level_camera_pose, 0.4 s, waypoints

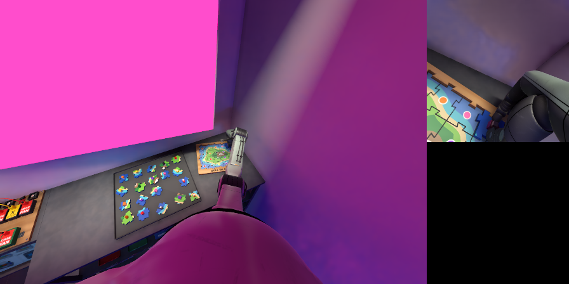R 117 831 691, 0 100 1, -10 -1 100, 4, tips 20 40 149, 21 71 150, 8 54 75, -14 52 67. Base. Head 9 50. Camera 868, 0 76 65, 100 0 0
R529708423500600501490499600004t500500500i500500500m500500500r500500500 B500500500 E500500

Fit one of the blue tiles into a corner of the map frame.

R529703423500600501490499600018t500491500i499512500m500497510r500498509
